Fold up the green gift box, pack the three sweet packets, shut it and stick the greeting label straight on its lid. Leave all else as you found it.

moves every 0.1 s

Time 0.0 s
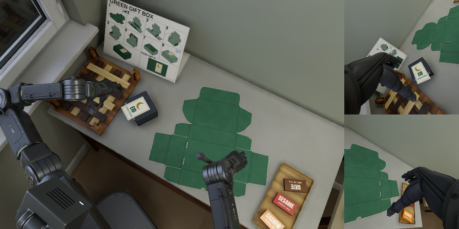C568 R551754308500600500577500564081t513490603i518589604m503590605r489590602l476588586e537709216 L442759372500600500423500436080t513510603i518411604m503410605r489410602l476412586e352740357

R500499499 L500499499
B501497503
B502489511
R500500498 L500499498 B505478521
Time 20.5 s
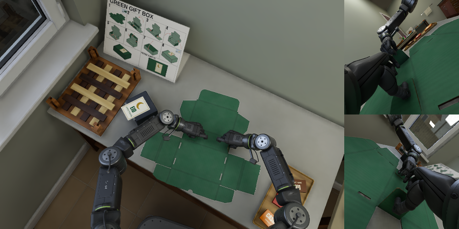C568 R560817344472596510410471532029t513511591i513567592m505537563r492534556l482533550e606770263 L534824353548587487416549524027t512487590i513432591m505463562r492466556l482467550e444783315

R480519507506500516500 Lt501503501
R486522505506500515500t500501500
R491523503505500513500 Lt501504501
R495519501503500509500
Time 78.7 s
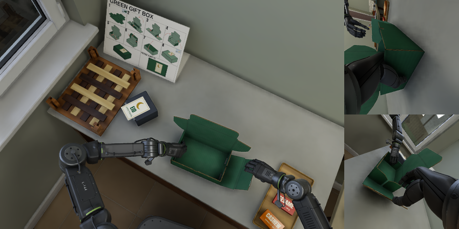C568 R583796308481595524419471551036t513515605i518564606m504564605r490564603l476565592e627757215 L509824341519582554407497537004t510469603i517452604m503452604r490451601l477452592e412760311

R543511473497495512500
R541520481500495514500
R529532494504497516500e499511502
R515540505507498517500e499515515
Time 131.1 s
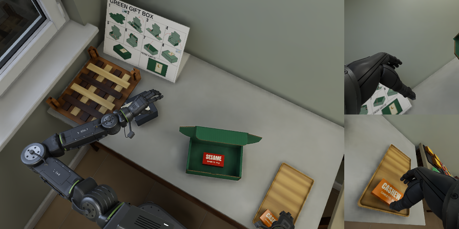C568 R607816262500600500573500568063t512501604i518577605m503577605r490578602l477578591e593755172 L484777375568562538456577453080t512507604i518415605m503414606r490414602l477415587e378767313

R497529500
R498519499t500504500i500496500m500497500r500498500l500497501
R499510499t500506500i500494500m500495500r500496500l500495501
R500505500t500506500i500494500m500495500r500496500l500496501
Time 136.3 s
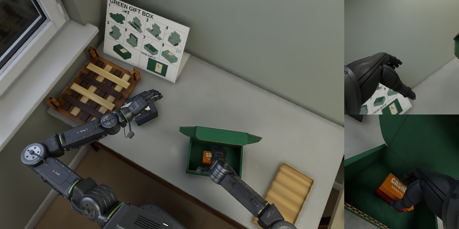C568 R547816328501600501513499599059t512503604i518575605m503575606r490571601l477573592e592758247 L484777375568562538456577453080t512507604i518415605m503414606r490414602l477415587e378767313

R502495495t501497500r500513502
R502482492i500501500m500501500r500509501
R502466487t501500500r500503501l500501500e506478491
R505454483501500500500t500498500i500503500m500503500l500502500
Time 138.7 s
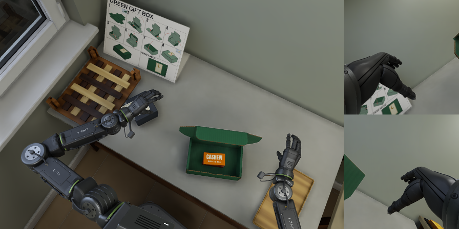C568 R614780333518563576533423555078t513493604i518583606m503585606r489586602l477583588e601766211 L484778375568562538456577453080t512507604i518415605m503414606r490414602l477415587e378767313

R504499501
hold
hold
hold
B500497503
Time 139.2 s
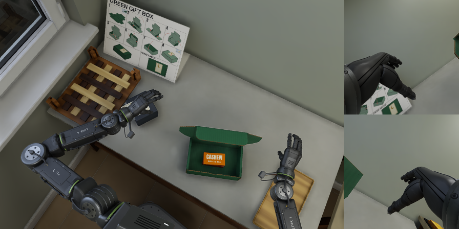C568 R614780333519562576533423555078t513493604i518583606m503585606r489586602l477583588e601766212 L484778375568562538456577453080t512507604i518415605m503414606r490414602l477415587e378767313

B499488514
B497474528
B497461543
B496451554
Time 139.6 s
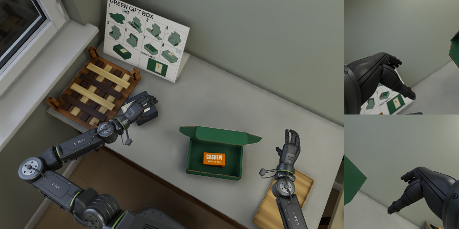C568 R612779338511562577528423558078t513493604i518583606m503585606r489586602l477583588e609766215 L479777367564562545461577449080t512507604i518415605m503414606r490414602l477415587e379767299

B496443563
B496438568
B497436571
B497438569
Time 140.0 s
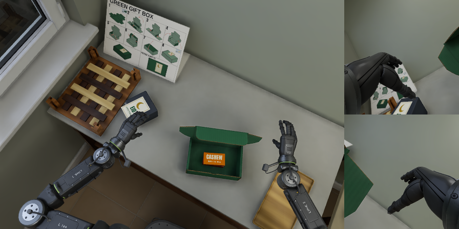C568 R609780346498562578517423562078t513493604i518583606m503585606r489586602l477583588e629766226 L472777351555562555470577443080t512507604i518415605m503414606r490414602l477415587e386767263

B497443564
B497450556
B497460545
B498472531
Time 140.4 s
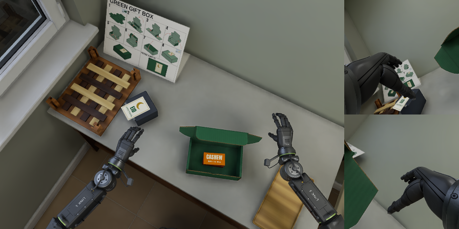C568 R604780354484562577507423564078t513493604i518583606m503585606r489586602l477583588e643766239 L469777335545562564480577439080t512507604i518415605m503414606r490414602l477415587e398767234

R497499500500500500500 B499486516
R497499500
hold
hold
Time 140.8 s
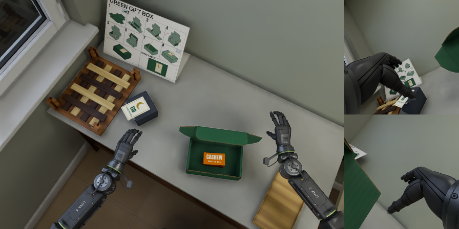C568 R602780355482563576505423564078t513493604i518583606m503585606r489586602l477583588e645766241 L467778333543562565482577438080t512507604i518415605m503414606r490414602l477415587e401767230

hold
hold
hold
hold
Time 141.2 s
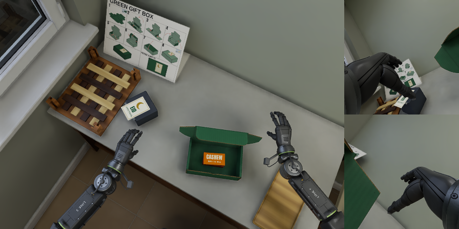C568 R603780355482562576505423564078t513493604i518583606m503585606r489586602l477583588e646766241 L468777333543562565482577438080t512507604i518415605m503414606r490414602l477415587e401767230

R499499499 L501500500
R496500499 L508500506500499500500e500487516
R492500499 L518501514e501470533
R489501499 L530501525500498500500e506446556
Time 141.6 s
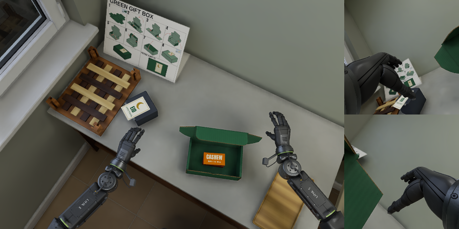C568 R601780355482562576505423564078t513493604i518583606m503585606r489586602l477583588e645766242 L471778336543563565483576438080t512507604i518415605m503414606r490414602l477415587e401764234

R488501499 L540501533500497500500e516438573
L548500537501497500500e528445579
L553501538501497499500e535463576
L554502539e540483570
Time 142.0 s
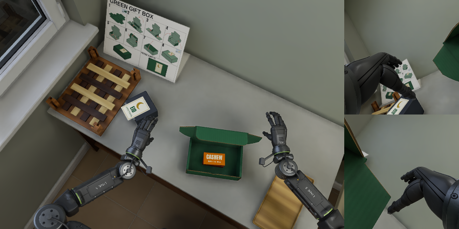C568 R598780355482563576505423564078t513493604i518583606m503585606r489586602l477583588e645766243 L485779349540563567484577438080t512507604i518415605m503414606r490414602l477415587e407746257

L553503539500497499500e544495564
L552503539500496499500e546499558
L550503538
R500499499 L542502532500497500500
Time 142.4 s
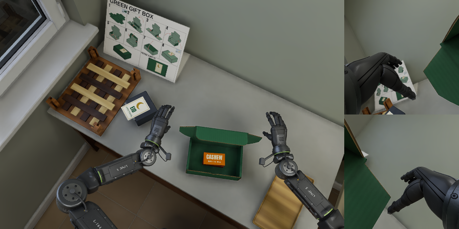C568 R598780355482563576505423564078t513493604i518583606m503585606r489586602l477583588e645766243 L502780362539562568487577437080t512507604i518415605m503414606r490414602l477415587e421744276

L533501525500497500500
L519500515
hold
hold
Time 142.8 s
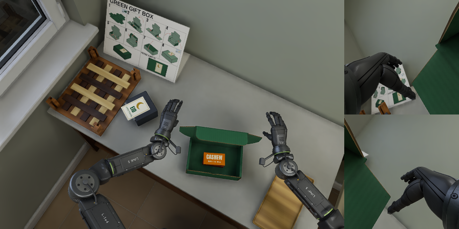C568 R598780355482562576505423564078t513493604i518583606m503585606r489586602l477583588e645766243 L508780367537562569488577437080t512507604i518415605m503414606r490414602l477415587e429744284

L500499499500500500500
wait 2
R499499499e498507501
Re496518499
Re493529498
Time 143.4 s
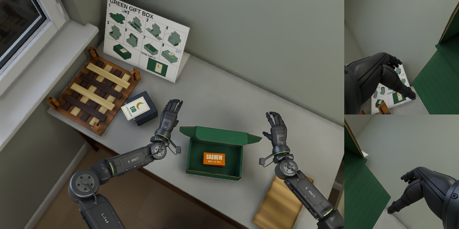C568 R598780355482563576505423564078t513493604i518583606m503585606r489586602l477583588e644768242 L508780367537562569488577437080t512507604i518415605m503414606r490414602l477415587e430744284

Re490536497
Re487539497
Re484540498
Re481540499
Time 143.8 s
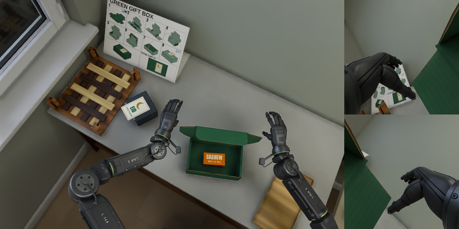C568 R598780355482563576505424564078t513493604i518583606m503585606r489586602l477583588e641780241 L508780367537562569488577437080t512507604i518415605m503414606r490414602l477415587e430744284

Re478540500
R501500499e478536500
hold
hold
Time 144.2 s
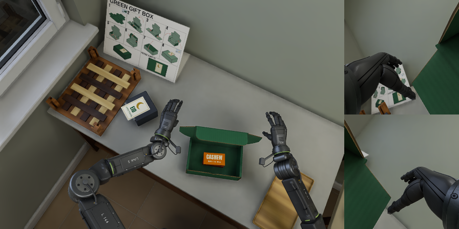C568 R598780355482563576505424564078t513493604i518583606m503585606r489586602l477583588e635791241 L508780367537562569488577437080t512507604i518415605m503414606r490414602l477415587e430744284

hold
hold
hold
hold
Le497513499
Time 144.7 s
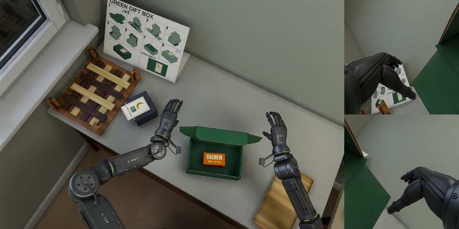C568 R598780355482562576505423564078t513493604i518583606m503585606r489586602l477583588e634792241 L508780367537562569488577437080t512507604i518415605m503414606r490414602l477415587e430744284

Le493526497
Re500499501 Le492536495
Le491539493
Le495539494
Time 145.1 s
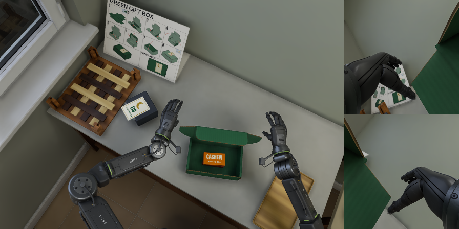C568 R598780355482562576505423564078t513493604i518583606m503585606r489586602l477583588e634792241 L508780367537563568488576437080t512507604i518415605m503414606r490414602l477415587e427753283

Le496538493
Le499538493
Le502540493
Le504539493
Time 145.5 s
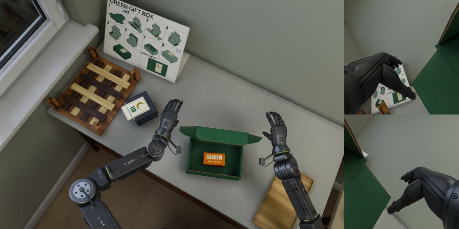C568 R598780355482562576505423564078t513493604i518583606m503585606r489586602l477583588e634792241 L508780367537563568488576437080t512507604i518415605m503414606r490414602l477415587e426765280

Le506539493
L499499500e506530494
Le504519496
hold
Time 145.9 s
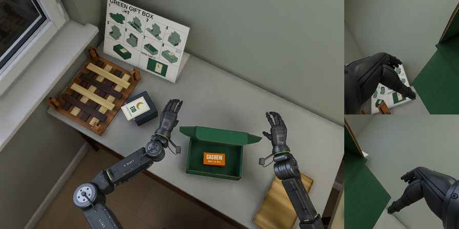C568 R598780355482562576505423564078t513493604i518583606m503585606r489586602l477583588e634792241 L508780367537563568488576437080t512507604i518415605m503414606r490414602l477415587e427775278

hold
hold
hold
R497499497 L502499496
R493499495 L505499492
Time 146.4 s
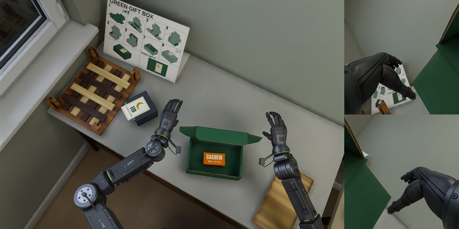C568 R598780355482562576505423564078t513493604i518583606m503585606r489586602l477583588e634792241 L508780367537562569488577437080t512507604i518415605m503414606r490414602l477415587e428776278

R488498489 L508498485
R485497483 L510497479
R483496479 L510497476
R483496478 L510496475
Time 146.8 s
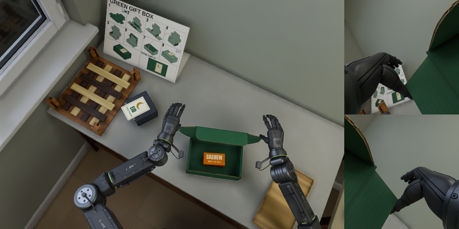C568 R594780351482563576505423564078t512493604i518583606m503585606r489586602l477583588e634794239 L511780362537562569488577437080t512507604i518415605m503414606r490414602l477415587e427777277

R482497477 L511497473
R479499475 L513499470t505499501
R475502474t510501501 L517501468t510499502
R472503476500501501500t514502503 L520503469t514498503
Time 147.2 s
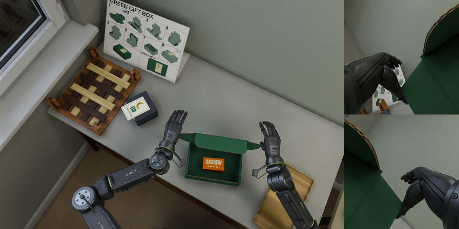C568 R589779343482563576503423564080t497492601i518583606m503585606r489586602l477583588e635796235 L513779353537563569487577437080t497508601i518415605m503414606r490414602l477415587e426777275

R471505480t519502504 L523504472t519497504e512510506
R476506486t514501501 L520506479t513498501
R483504491t511501501 L514504486t510499501
Lt509500500
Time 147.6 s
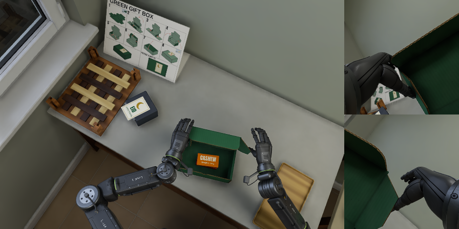C568 R581781338482563576504423564078t517494605i518583606m503585606r489586602l477583588e631801234 L520781346537563569487577437078t515506605i518415605m503414606r490414602l477415587e429780277

R495500497t505500500
Rt502500500 Lt505501500
Rt500499500 Lt502501500
Rt499499500 Lt501501500
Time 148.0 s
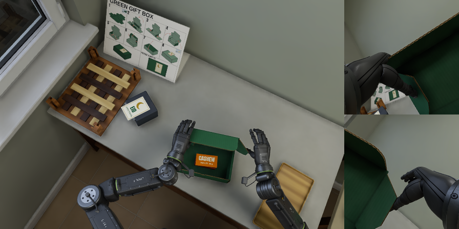C568 R580781337482563576505424564078t518493605i518584606m503585606r489586602l477584588e630802234 L520781345537563569488577437079t517506605i518415605m503414606r490414602l477415587e429781277

R494500500499500500500t499500500 L497499501499502500500t500501500
R485501500498501500500t498500500 L491500505497506501500t500501500
R476501501496501501500 L485501509496510501500t500501500
R470501501495501501500t499499500 L481501511495513501500t500501500
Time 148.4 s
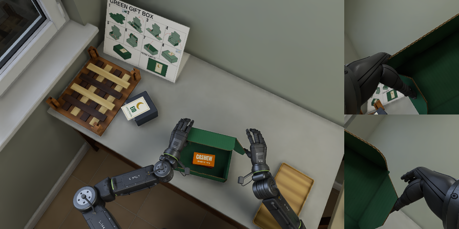C568 R576781337482565574505425566078t514493605i518584606m503585606r489586602l477584588e628803237 L518782347541565564482574436080t515507604i518415605m503414606r490414602l477415587e426778276

R472502501494498501500 L484501509494514501500
R480502501492494501500t500499500 L492502505492514501500t500499500
R487504500490490502500t501500500 L501503501490514502500t500499500
R492504500489487502500 L505503498490514502500
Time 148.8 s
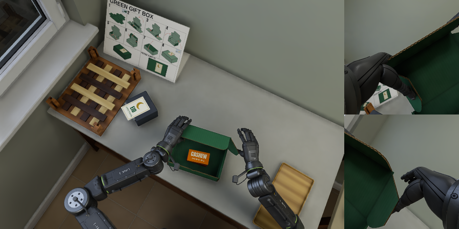C568 R569783337476571566501432573079t512493604i518584606m503585606r489586602l477584588e625801241 L515783348549571550470568433080t512507604i518415605m503414606r490414602l477415587e421772274

R494504500490486502500 L507504497490514503500
R494505499490485502500t501501500 L506504496490515503500
R493505498490485502500 L506505496490515503500t501496501i500504501m500501500r500506500l500505502
R493505498490484502500 L506506495490516503500t501494502i500506502m500502500
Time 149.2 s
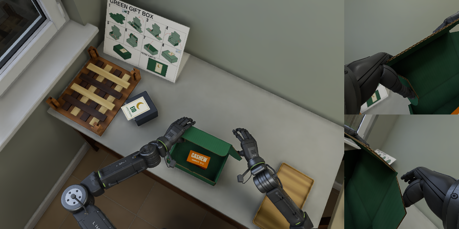C568 R566785337465577553489441580078t513494604i518584606m503585606r489586602l477584588e630795243 L518784347554577533457559432079t511505605i518413605m503415605r490417602l477418589e421763276

R494505498491485502500 L507507495490515502500t501497501i500505501m500501500
R496505497492486501500e507488503 L507508495491514502500t501499500e511448513
R497505497493488501500t500499500e510481504 L509510494492513502500t501499500
R496506497493487501500 L504510498494511503500e531421515
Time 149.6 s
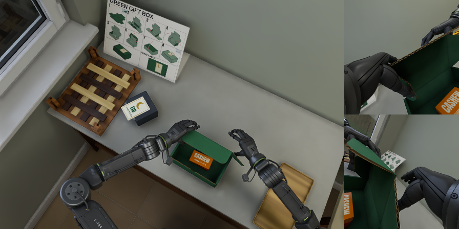C568 R564787336457581539477448582079t512493604i518584606m503585606r489586602l477584588e633789245 L521786344558580516445553436076t511504605i519414605m503416605r490420602l477420589e423748279

R495507497493486501500 L500511499494512504500t502500500i499503501e540423514
R494508495493484500500 L498511497494514506500t502501500i499501500e540440512
R493509493492482500500 L499512492492518507500t501502500m500499500e534464511
R492510491492481499500 L501514488492519507500t500502500i499500500e528483512
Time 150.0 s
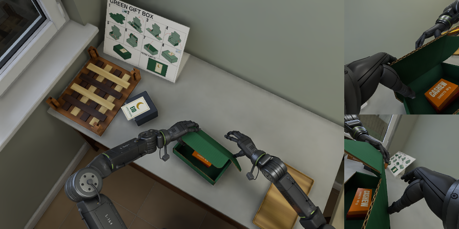C568 R562790334451584524462455581079t513493604i518584606m503585606r489586602l477584588e636783247 L521788343557582503433548443078t513506605i518415605m503415606r490420602l477420589e434728283

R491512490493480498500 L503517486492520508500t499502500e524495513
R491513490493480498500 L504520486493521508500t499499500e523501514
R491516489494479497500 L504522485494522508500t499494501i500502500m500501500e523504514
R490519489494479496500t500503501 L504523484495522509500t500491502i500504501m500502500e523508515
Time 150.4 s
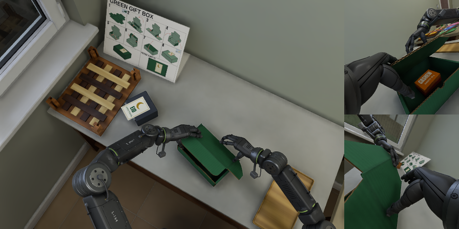C568 R559794330451587506443463573081t514488603i518584606m503585606r489586602l477584588e634782250 L521793339549586486419539457076t512503605i517414605m503415605r489418602l477420589e440727287

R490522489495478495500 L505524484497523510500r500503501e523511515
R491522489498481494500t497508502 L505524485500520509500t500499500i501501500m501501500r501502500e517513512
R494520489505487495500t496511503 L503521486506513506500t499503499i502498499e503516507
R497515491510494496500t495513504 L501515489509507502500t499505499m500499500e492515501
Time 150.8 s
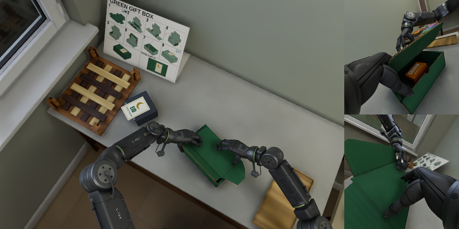C568 R557800326457590496428468561081t516487602i518584606m503585606r489586602l477584588e631782253 L521801334540589479410534474072t511502605i518418607m503416605r490420602l477420589e445731290

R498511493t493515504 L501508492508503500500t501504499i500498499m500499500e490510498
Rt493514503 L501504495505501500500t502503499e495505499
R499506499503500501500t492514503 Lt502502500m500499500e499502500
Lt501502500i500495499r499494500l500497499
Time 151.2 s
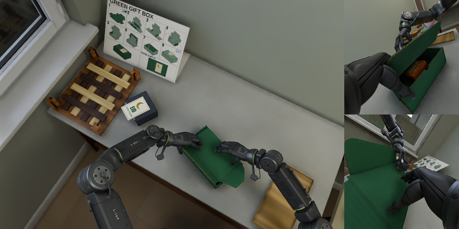C568 R557801326458591500426466559077t512495605i518584606m503585606r489586602l477584588e631783251 L521802333540590483410536477076t512507604i517420607m503415605r490420602l477419589e442733290

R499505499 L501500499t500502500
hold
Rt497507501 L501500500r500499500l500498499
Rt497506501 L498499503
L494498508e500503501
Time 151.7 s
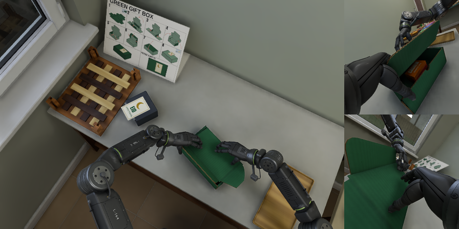C568 R557801325458591500426466559076t511496605i518584606m503585606r489586602l477584588e632783251 L521802334540590483410536477080t512508604i518416606m503415605r489414602l477415588e441734290

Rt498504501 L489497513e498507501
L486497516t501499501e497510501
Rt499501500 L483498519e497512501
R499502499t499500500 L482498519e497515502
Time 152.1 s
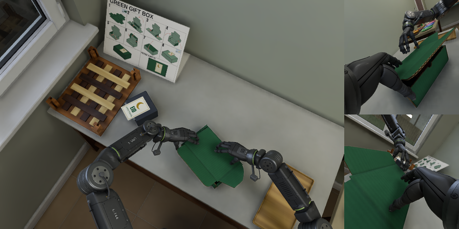C568 R557801325458591500427466559074t511497605i518584606m503585606r489586602l477584588e631784251 L517801338540590483409536477080t513508604i518415606m503415605r489414602l477415587e440736290

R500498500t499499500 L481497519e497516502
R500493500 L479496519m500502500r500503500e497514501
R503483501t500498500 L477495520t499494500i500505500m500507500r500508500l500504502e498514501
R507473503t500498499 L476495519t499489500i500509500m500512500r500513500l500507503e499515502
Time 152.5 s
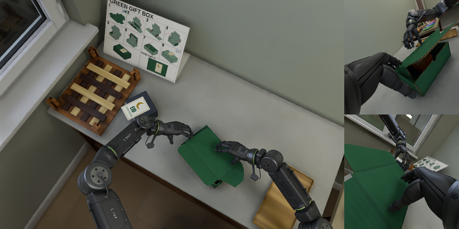C568 R557799326458591501427465558076t511496605i518584606m503585606r489586602l477584588e632783251 L510800345539590483409535477075t513505605i517417606m503417605r489418602l477416588e439740290

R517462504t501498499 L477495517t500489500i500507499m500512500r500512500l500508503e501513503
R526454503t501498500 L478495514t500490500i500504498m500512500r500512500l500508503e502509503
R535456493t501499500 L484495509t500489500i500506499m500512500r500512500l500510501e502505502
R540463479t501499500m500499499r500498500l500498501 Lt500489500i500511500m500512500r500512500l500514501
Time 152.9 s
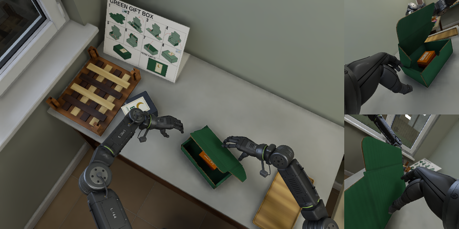C568 R563788327457590501427465559078t512494604i518584606m503585606r489586602l477584588e635777252 L504799350539590483409535477052t513493605i517425605m503431606r489432602l477425591e439743290

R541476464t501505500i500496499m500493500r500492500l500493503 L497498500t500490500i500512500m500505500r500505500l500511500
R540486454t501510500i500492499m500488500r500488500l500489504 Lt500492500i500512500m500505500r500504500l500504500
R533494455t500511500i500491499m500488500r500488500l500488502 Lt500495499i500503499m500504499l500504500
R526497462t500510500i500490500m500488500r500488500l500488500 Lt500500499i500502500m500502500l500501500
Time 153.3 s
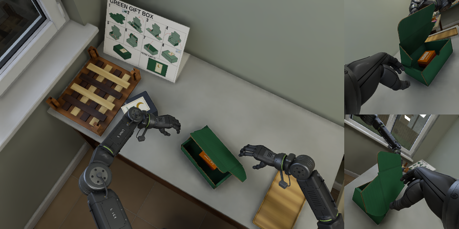C568 R577780315457590502427464559059t513503605i518576605m503574605r489574602l477572593e644774239 L502798351539590483409535477027t513481605i517440605m503441605r489441602l477438592e438744290

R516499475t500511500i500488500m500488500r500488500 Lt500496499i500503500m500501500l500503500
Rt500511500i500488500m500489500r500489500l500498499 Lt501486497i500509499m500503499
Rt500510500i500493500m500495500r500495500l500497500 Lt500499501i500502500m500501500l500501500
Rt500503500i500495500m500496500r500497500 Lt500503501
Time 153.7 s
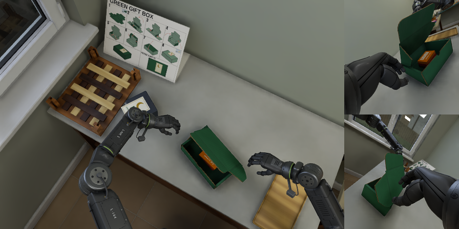C568 R581780309457590502427465559034t513515605i518562605m503561605r489562602l477564591e648773233 L502798351539590483409535477015t513473603i517445605m503444605r489442602l477440592e438744290

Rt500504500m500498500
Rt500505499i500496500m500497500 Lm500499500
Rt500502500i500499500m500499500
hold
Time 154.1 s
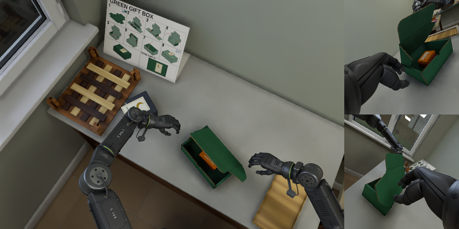C568 R581780309457590501427465559028t513519605i518559605m503559605r489560602l477562592e648773233 L502798351539590483409535477024t513479604i517443605m503442605r489442602l477440592e438744290

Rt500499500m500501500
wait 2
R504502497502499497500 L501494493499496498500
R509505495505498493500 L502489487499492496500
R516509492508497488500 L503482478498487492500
